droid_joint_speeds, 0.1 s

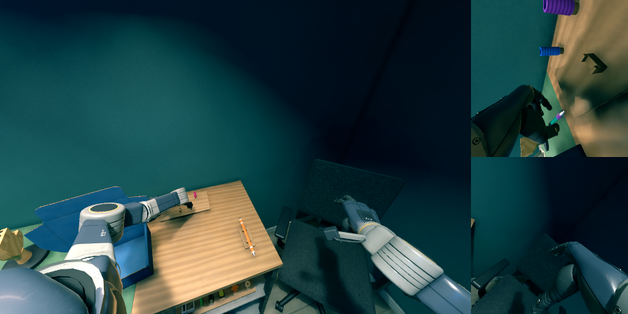R joints 65 68 -91 123 18 -67 62, 520 -198 1056, 42 0 -91, 91 1 42, 96, tips 15 -12 123, 23 106 124, 6 106 125, -10 40 66, -21 39 60. L joints 50 67 -112 45 29 -78 56, 461 587 823, -60 47 -65, -65 -76 5, 18, tips 15 -24 124, 15 -70 125, 6 -43 74, -10 -40 66, -21 -39 59. Torso joints 624. Base. Head 18 33. Camera 119 28 1505, 80 26 -55, 31 -95 0

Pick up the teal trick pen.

[0.00, 0.00, 0.00, 0.00, 0.00, 0.00, 0.00, 0.00, 0.000, 0.000, 0.000, 0.000, 0.000, 0.000, 0.000, 0.000, 0.000, 0.000, 0.000, 0.000, 0.000, 0.000, 0.000, 0.11, -0.09, -0.06, -0.11, -0.11, 0.23, 0.01, 0.81, 0.000, 0.000, 0.000, 0.000, 0.000, 0.000, 0.000, 0.000, 0.000, 0.000, 0.000, 0.000, 0.000, 0.000, 0.000, 0.000, 0.000, 0.000, 0.00, 0.00, 0.00]
